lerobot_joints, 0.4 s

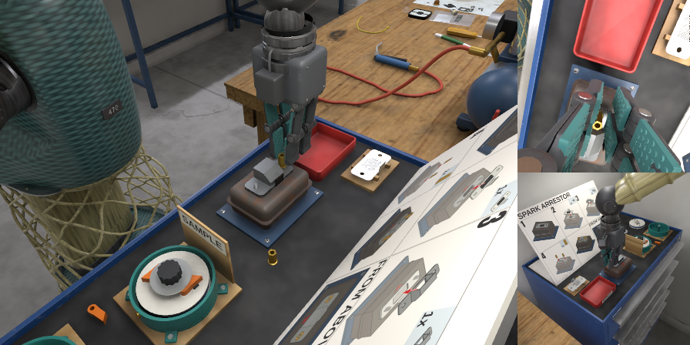R joints 157 6 18 101 -14 -59 125, 710 -108 90, 1 1 -100, 98 -21 1, 14. Torso joints 484. Camera 894 -516 438, -38 64 -67, 88 47 -5
{"j1.pos": 157.0, "j2.pos": 6.0, "j3.pos": 18.4, "j4.pos": 101.0, "j5.pos": -14.3, "j6.pos": -58.7, "j7.pos": 124.5, "grip.pos": 13, "t1.pos": 483.8}

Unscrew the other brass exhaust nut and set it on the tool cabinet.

{"j1.pos": 158.1, "j2.pos": -4.1, "j3.pos": 7.7, "j4.pos": 98.9, "j5.pos": 1.3, "j6.pos": -58.3, "j7.pos": 158.6, "grip.pos": 0, "t1.pos": 484.5}
